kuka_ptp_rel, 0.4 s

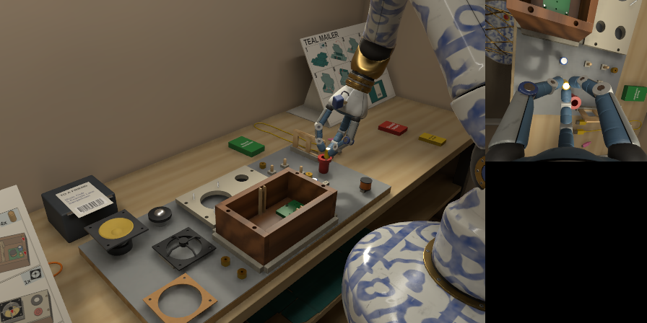R joints 19 42 -26 99 45 62 -51, 474 -205 127, 13 37 -92, 95 -31 0, 10, tips 0 -13 146, 11 7 147, -11 6 146. Torso joints 592. Base. Camera -30 545 584, 64 -60 -49, -68 -73 0

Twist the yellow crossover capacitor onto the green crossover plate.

PTP_REL {A1 -6.60, A2 -7.39, A3 1.12, A4 7.37, A5 -8.81, A6 -9.52, A7 -19.53}
GRIP(0.0)
